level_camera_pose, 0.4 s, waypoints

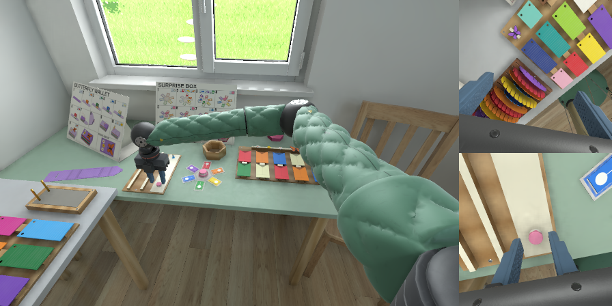R -280 586 596, 0 100 0, 99 0 -11, 36. L -709 247 -8, 0 100 0, 90 0 43, 110. Head -25 37. Camera 625, 0 60 80, 100 -1 0
R430646399500600500599500489036 L323562248500600500590500543110 E500500

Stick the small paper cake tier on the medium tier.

R430650399500600500599500489036
